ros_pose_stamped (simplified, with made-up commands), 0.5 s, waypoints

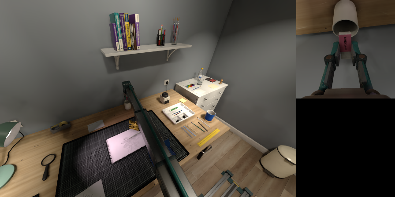R 638 930 185, 23 36 -90, -84 54 0, 21. Base. Camera 27 219 827, 67 46 -59, 57 -82 0
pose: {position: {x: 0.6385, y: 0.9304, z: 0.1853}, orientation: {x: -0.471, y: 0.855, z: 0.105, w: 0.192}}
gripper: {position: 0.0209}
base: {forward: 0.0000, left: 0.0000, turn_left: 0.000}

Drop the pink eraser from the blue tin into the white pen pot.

pose: {position: {x: 0.6576, y: 0.9600, z: 0.1283}, orientation: {x: -0.471, y: 0.855, z: 0.105, w: 0.192}}
gripper: {position: 0.0132}
base: {forward: 0.0001, left: -0.0001, turn_left: 0.000}
